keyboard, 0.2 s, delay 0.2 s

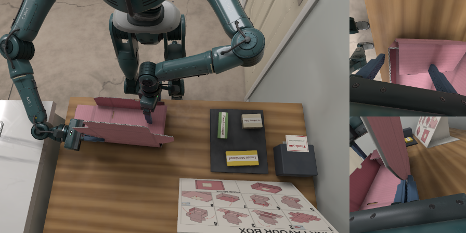R -301 855 205, 96 25 -8, -9 0 -100, 2. L -102 843 316, -2 98 -20, -27 -19 -94, 98. Base. Camera 920, -2 95 32, 100 3 0

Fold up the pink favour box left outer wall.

R> x2 L> r3 s6 k3 q1 j2 x21
